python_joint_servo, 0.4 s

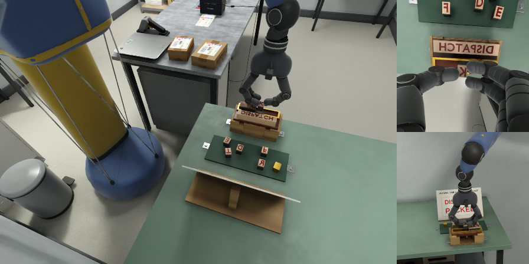R joints 105 -7 -125 72 -65 22 -25, 841 157 102, 3 -12 -99, -97 -24 0, 10, tips 0 -18 159, 15 15 160, -15 15 160. Torso joints 756. Base. Camera 989 -376 589, -40 51 -76, 82 57 -5
arm.servo_j([1.827, -0.126, -2.185, 1.259, -1.138, 0.375, -0.436])
arm.gripper.move(0.010)
arm.move_thumb(0.000, -0.018, 0.159)
arm.move_index(0.015, 0.015, 0.160)
arm.move_middle(-0.015, 0.015, 0.160)
torso.move(0.756)
base.move(0.000, 0.000, 0.000)

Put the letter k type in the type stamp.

arm.servo_j([1.831, -0.140, -2.195, 1.261, -1.146, 0.362, -0.432])
arm.gripper.move(0.000)
arm.move_thumb(0.000, -0.011, 0.155)
arm.move_index(0.015, 0.010, 0.157)
arm.move_middle(-0.015, 0.010, 0.157)
